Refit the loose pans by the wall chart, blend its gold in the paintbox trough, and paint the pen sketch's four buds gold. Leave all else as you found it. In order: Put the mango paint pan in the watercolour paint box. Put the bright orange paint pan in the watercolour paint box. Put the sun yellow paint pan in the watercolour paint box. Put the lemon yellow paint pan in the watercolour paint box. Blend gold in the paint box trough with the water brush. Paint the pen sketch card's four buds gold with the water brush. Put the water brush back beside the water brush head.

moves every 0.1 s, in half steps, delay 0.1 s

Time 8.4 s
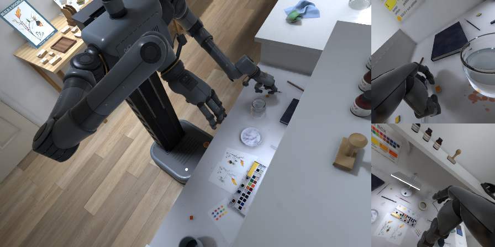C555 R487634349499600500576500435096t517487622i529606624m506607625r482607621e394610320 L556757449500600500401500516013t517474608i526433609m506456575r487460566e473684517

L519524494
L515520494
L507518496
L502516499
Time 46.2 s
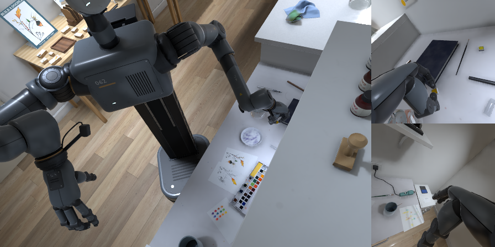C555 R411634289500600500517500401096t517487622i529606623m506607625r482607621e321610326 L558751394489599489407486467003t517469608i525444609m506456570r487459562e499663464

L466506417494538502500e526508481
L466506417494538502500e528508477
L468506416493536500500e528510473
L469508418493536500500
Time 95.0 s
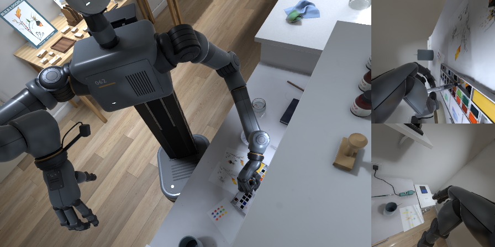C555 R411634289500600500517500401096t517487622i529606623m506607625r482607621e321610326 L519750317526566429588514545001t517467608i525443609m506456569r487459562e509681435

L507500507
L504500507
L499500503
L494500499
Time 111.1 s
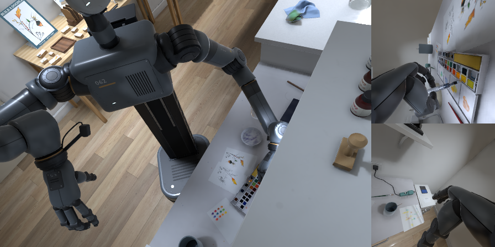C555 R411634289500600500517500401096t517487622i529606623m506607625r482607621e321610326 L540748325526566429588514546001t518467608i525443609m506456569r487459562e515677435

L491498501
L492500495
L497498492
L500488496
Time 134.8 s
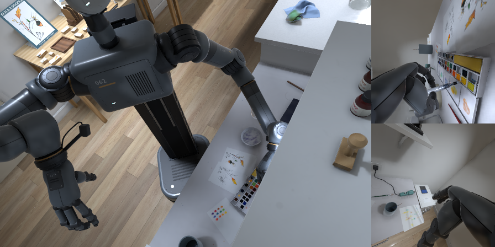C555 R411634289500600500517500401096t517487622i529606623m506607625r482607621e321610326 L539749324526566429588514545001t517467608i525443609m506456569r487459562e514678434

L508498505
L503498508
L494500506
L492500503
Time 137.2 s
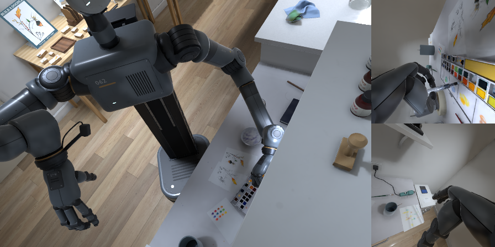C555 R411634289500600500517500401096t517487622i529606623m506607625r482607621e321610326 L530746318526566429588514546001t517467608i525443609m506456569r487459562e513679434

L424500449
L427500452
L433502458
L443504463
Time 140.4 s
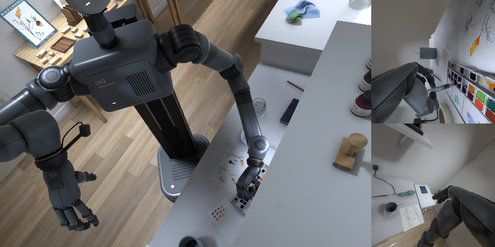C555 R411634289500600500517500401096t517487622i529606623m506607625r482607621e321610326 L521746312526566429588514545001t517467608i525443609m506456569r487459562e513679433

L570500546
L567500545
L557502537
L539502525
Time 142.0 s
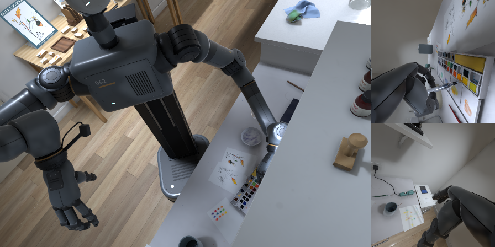C555 R411634289500600500517500401096t517487622i529606623m506607625r482607621e321610326 L539749323526566429588514545001t517467608i525443609m506456569r487459562e514678434

L506498506
L500498507
L495500503
L493500497
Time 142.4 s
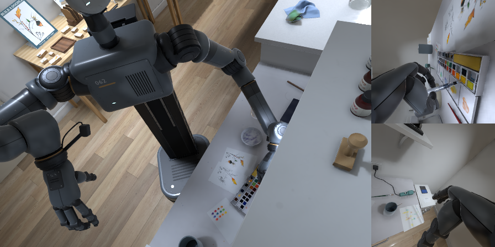C555 R411634289500600500517500401096t517487622i529606623m506607625r482607621e321610326 L539749324526566429588514546001t517467608i525443609m506456569r487459562e514678435

L496500493
L503500493
L507500500
L506500506
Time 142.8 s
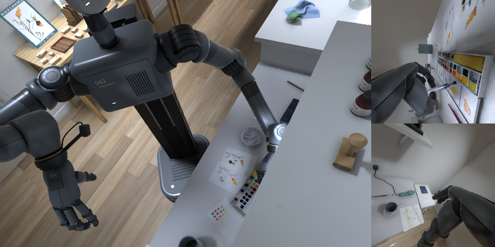C555 R411634289500600500517500401096t517487622i529606623m506607625r482607621e321610326 L540749323526566429588514546001t517467608i525443609m506456569r487459562e514678434

L500500507
L496500505
L494500499
L496500493
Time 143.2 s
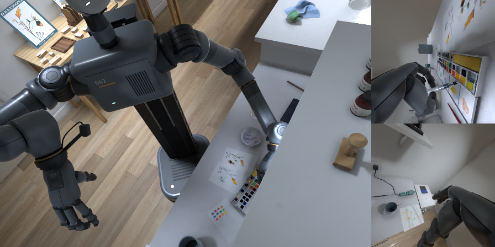C555 R411634289500600500517500401096t517487622i529606623m506607625r482607621e321610326 L539749324526566429588514546001t517467608i525443609m506456569r487459562e514678435

L500498493
L506500498
L507500503
L503500508
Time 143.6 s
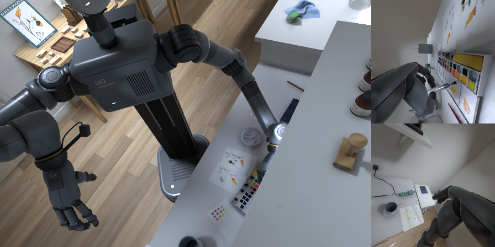C555 R411634289500600500517500401096t517487622i529606623m506607625r482607621e321610326 L540749324526566429588514546001t517467608i525443609m506456569r487459562e514678434

L496498505
L493498500
L495500496
L498502494
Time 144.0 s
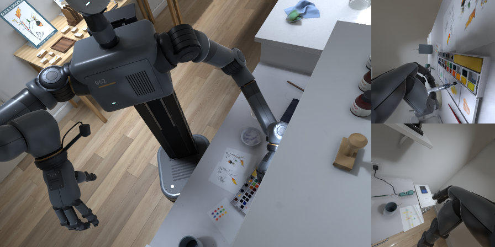C555 R411634289500600500517500401096t517487622i529606623m506607625r482607621e321610326 L539749324526566429588514546001t517467608i525443609m506456569r487459562e514678435

L505500497
L507500503
L504500507
L497500507
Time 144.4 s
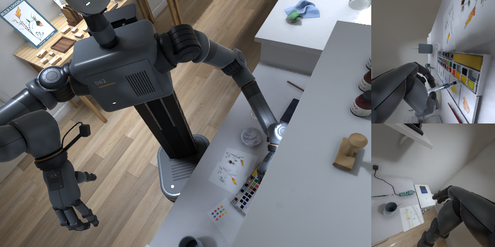C555 R411634289500600500517500401096t517487622i529606623m506607625r482607621e321610326 L540749324526566429588514546001t517467608i525443609m506456569r487459562e514678434

L493498500
L492500495
L498500494
L506500494
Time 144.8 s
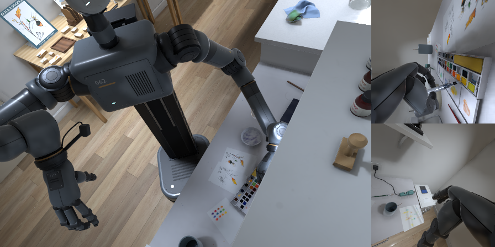C555 R411634289500600500517500401096t517487622i529606623m506607625r482607621e321610326 L539749324526566429588514546001t517467608i525443609m506456569r487459562e514678434

L508500502
L504500507
L498498508
L492498503
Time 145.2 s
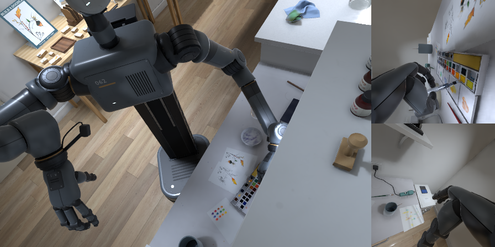C555 R411634289500600500517500401096t517487622i529606623m506607625r482607621e321610326 L540749324526566429588514545001t517467608i525443609m506456569r487459562e514678435

L493500497
L497500492
L504500495
L507500500
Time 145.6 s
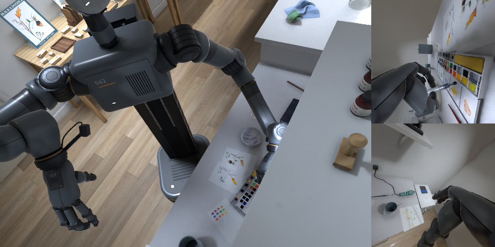C555 R411634289500600500517500401096t517487622i529606623m506607625r482607621e321610326 L539749323526566429588514546001t517467608i525443609m506456569r487459562e514678434

L504500502
L499500503
L497500502
hold
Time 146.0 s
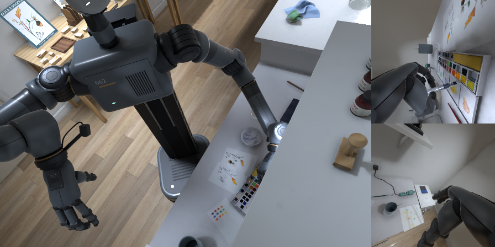C555 R411634289500600500517500401096t517487622i529606623m506607625r482607621e321610326 L539749324526566429588514546001t517467608i525443609m506456569r487459562e514678434

hold
hold
L494488499
L484478494
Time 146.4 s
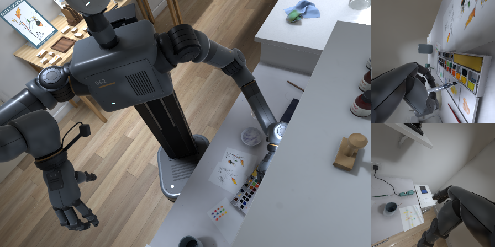C555 R411634289500600500517500401096t517487622i529606623m506607625r482607621e321610326 L539748324526566429588514546001t517467608i525443609m506456569r487459562e514677435

L462482477
L439494461
L426500450e486520483
L422502448
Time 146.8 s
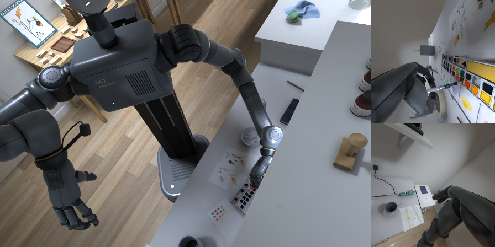C555 R411634289500600500517500401096t517487622i529606623m506607625r482607621e321610326 L528746316526566429588514546001t517467608i525443609m506456569r487459562e513679434

L421500446
L423500450
L430500454
L440504462
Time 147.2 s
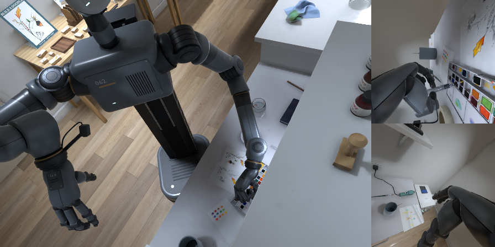C555 R411634289500600500517500401096t517487622i529606623m506607625r482607621e321610326 L511746305526566429588514546001t517467608i525443609m506456569r487459562e512682428

L463516476
L486524490
L499520498
L503510501
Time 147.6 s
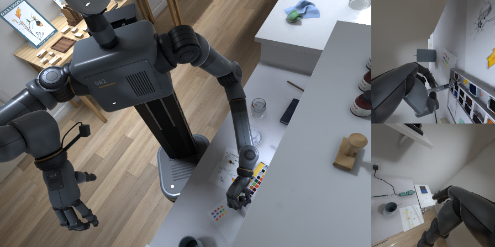C555 R411634289500600500517500401096t517487622i529606623m506607625r482607621e321610326 L506750302526566429588514545001t517467608i525443609m506456569r487459562e509685424

L504504502
L502500503
L499500503
L497500499
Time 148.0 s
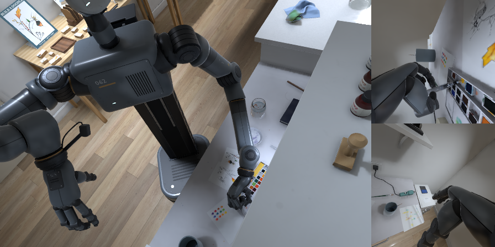C555 R411634289500600500517500401096t517487622i529606623m506607625r482607621e321610326 L507751302526566429588514545001t517467608i525443609m506456569r487459562e509685424

L495500496
L497500495
L501500497
L504500500
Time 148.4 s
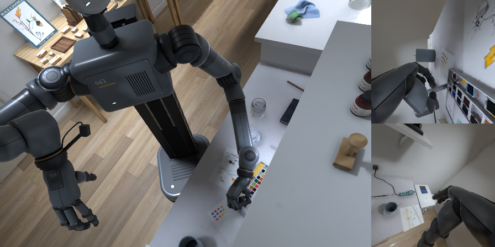C555 R411634289500600500517500401096t517487622i529606623m506607625r482607621e321610326 L506751301526566429588514545001t517467608i525443609m506456569r487459562e509685424

L505500504
L504498507
hold
hold
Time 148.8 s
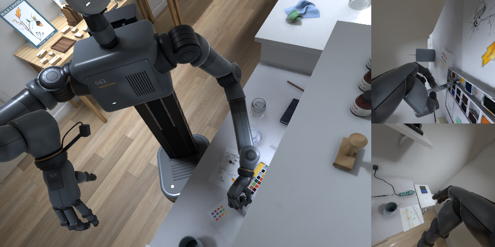C555 R411634289500600500517500401096t517487622i529606623m506607625r482607621e321610326 L507751302526566429588514545001t517467608i525443609m506456569r487459562e509685424

hold
L496486498
L494472502
L493474523
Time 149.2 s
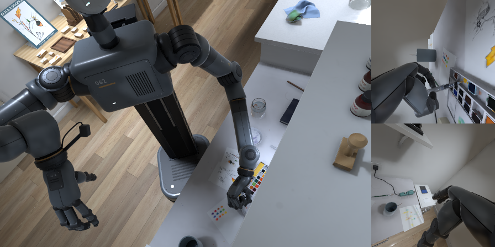C555 R411634289500600500517500401096t517487622i529606623m506607625r482607621e321610326 L507748302526566429588514546001t517467608i525443609m506456569r487459562e511684425

L494484546
L496494564
L494498573
L494502573
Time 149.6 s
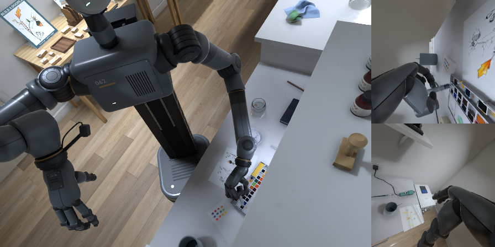C555 R411634289500600500517500401096t517487622i529606623m506607625r482607621e321610326 L506746315526566429588514546001t517467608i525443609m506456569r487459562e509680437

L494504565
L496508557
L495514548e463496535
L495516529
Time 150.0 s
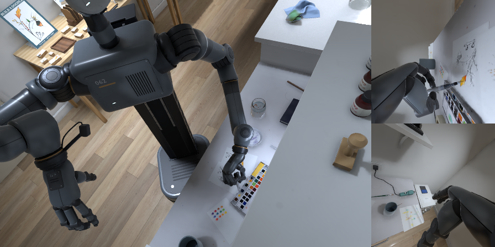C555 R411634289500600500517500401096t517487622i529606623m506607625r482607621e321610326 L505747327526566429588514545001t517467608i525443609m506456569r487459562e504678445

L495514510
hold
hold
hold
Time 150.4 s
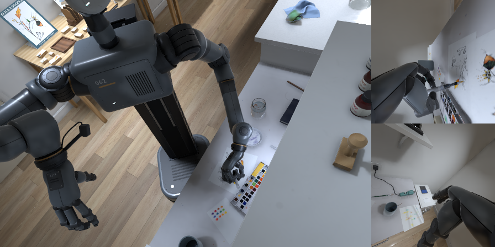C555 R411634289500600500517500401096t517487622i529606623m506607625r482607621e321610326 L504749329526566429588514545001t517467608i525443609m506456569r487459562e500679448

hold
L500502500
L501504497
L498506494
L496506490
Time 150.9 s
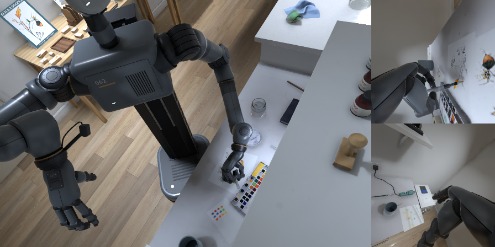C555 R411634289500600500517500401096t517487622i529606623m506607625r482607621e321610326 L504750329526566429588514545001t517467608i525443609m506456569r487459562e500679447

L498506489
L500504493
L500504496
hold
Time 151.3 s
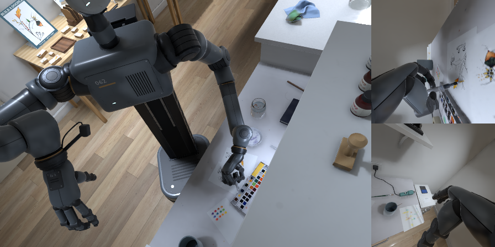C555 R411634289500600500517500401096t517487622i529606623m506607625r482607621e321610326 L504751327526566429588514545001t517467608i525443609m506456569r487459562e500680445

L499502498
hold
L500500500
hold
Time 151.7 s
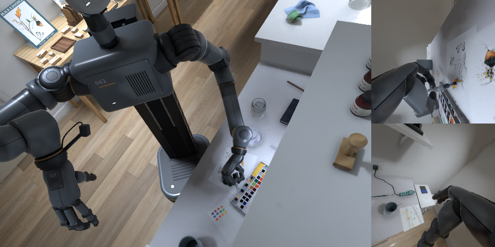C555 R411634289500600500517500401096t517487622i529606623m506607625r482607621e321610326 L503751326526566429588514545001t517467608i525443609m506456569r487459562e500680445

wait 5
L499500498
hold
L498500501
hold
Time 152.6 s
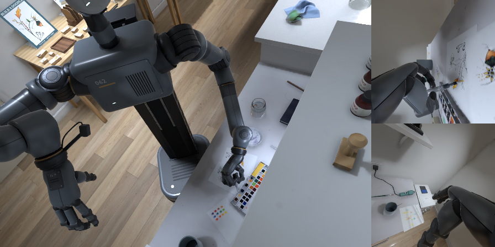C555 R411634289500600500517500401096t517487622i529606623m506607625r482607621e321610326 L503752326526566429588514545001t517467608i525443609m506456569r487459562e500680445

L498498501
hold
hold
L499500498
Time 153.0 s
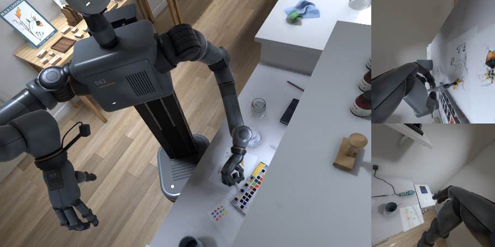C555 R411634289500600500517500401096t517487622i529606623m506607625r482607621e321610326 L503751326526566429588514545001t517467608i525443609m506456569r487459562e500680445

hold
L497500499
hold
hold
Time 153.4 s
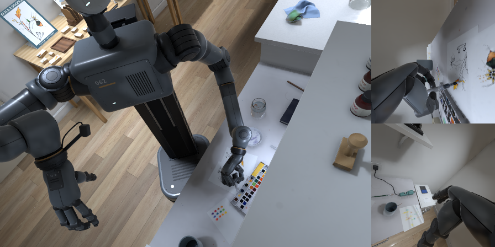C555 R411634289500600500517500401096t517487622i529606623m506607625r482607621e321610326 L503751326526566429588514545001t517467608i525443609m506456569r487459562e500680445

L498498504
L499494506
L513490506
L527490504
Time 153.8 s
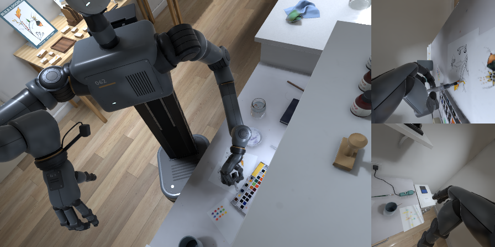C555 R411634289500600500517500401096t517487622i529606623m506607625r482607621e321610326 L503750327526566429588514546001t517467608i525443609m506456569r487459562e500680446

L520496501
L508502497
hold
L499500498
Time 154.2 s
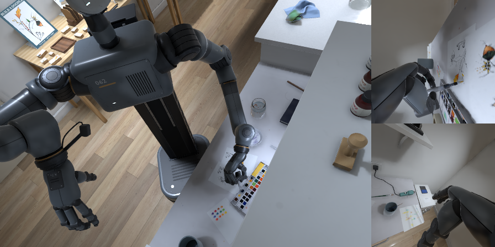C555 R411634289500600500517500401096t517487622i529606623m506607625r482607621e321610326 L506750327526566429588514545001t517467608i525443609m506456569r487459562e501679446

hold
hold
L499502498
L500504496
L498504494
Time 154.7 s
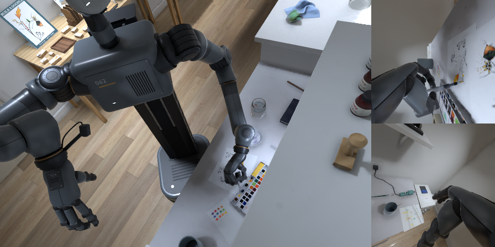C555 R411634289500600500517500401096t517487622i529606623m506607625r482607621e321610326 L506750326526566429588514545001t517467608i525443609m506456569r487459562e501680445

L498504494
L500504496
L502502496
hold
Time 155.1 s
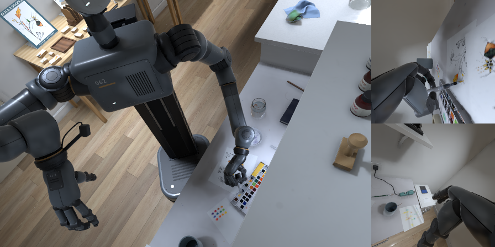C555 R411634289500600500517500401096t517487622i529606623m506607625r482607621e321610326 L506751325526566429588514545001t517467608i525443609m506456569r487459562e501680444

hold
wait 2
L501500502
hold
L504500502
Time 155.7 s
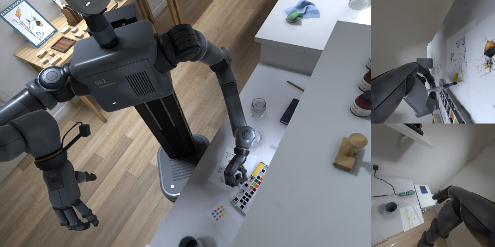C555 R411634289500600500517500401096t517487622i529606623m506607625r482607621e321610326 L506751325526566429588514545001t517467608i525443609m506456569r487459562e501680444

hold
hold
hold
L501500497
hold
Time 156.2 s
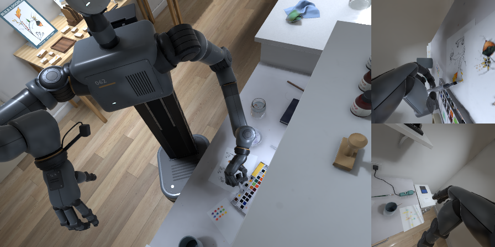C555 R411634289500600500517500401096t517487622i529606623m506607625r482607621e321610326 L507751326526566429588514545001t517467608i525443609m506456569r487459562e502680444

hold
L501500502
hold
hold
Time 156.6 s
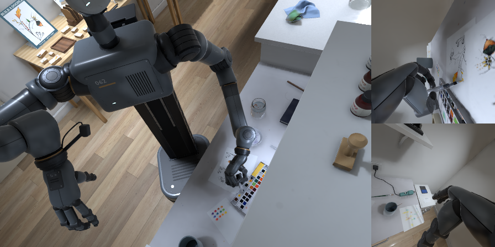C555 R411634289500600500517500401096t517487622i529606623m506607625r482607621e321610326 L507751325526566429588514545001t517467608i525443609m506456569r487459562e502680444

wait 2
L501498502
L499496503
L494494506
L477492512
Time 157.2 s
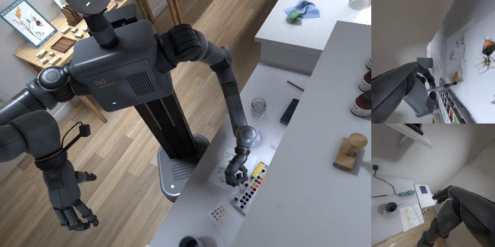C555 R411634289500600500517500401096t517487622i529606623m506607625r482607621e321610326 L507751326526566429588514545001t517467608i525443609m506456569r487459562e502680445

L462492515
L470496509
L487500499
hold
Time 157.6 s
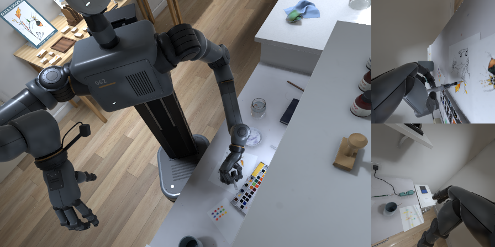C555 R411634289500600500517500401096t517487622i529606623m506607625r482607621e321610326 L501750328526566429588514546001t517467608i525443609m506456569r487459562e500679447

hold
hold
hold
L499502498
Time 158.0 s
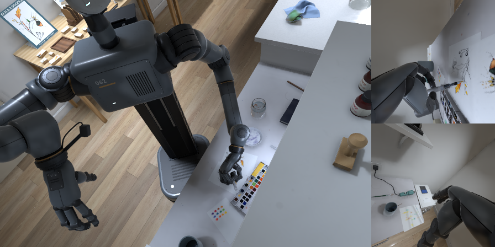C555 R411634289500600500517500401096t517487622i529606623m506607625r482607621e321610326 L501750328526566429588514545001t517467608i525443609m506456569r487459562e500679447

L500504496
L498506494
L498504494
L500504496
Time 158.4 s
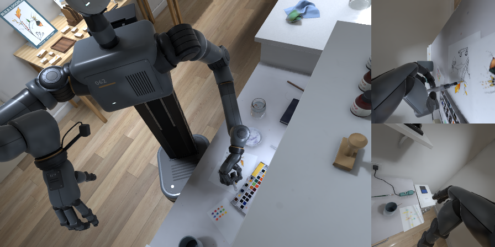C555 R411634289500600500517500401096t517487622i529606623m506607625r482607621e321610326 L501751327526566429588514545001t517467608i525443609m506456569r487459562e499680446

L502502496
L501502497
hold
hold
